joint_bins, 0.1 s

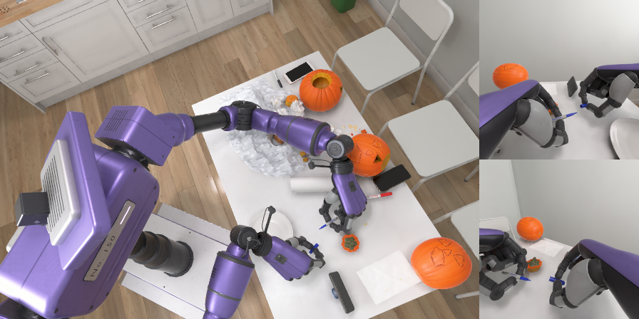R joints 63 -5 -86 90 4 -92 128, 726 275 50, 34 45 -82, 87 -48 10, 0, tips 30 64 195, 35 93 198, 11 79 110, -18 75 98, -39 73 89. L joints 31 45 -15 89 90 -72 -10, 751 399 54, -22 -52 -83, -87 49 -8, 0, tips 30 -68 194, 31 -97 197, 12 -79 110, -17 -75 98, -39 -73 89. Torso joints 401. Camera 754 65 1489, -30 30 -91, 90 40 -17

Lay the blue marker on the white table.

128 129 125 125 129 133 132 0 128 128 128 128 128 128 128 128 128 128 128 128 128 128 128 126 126 129 124 131 129 122 0 128 128 128 128 128 128 128 128 128 128 128 128 128 128 128 128
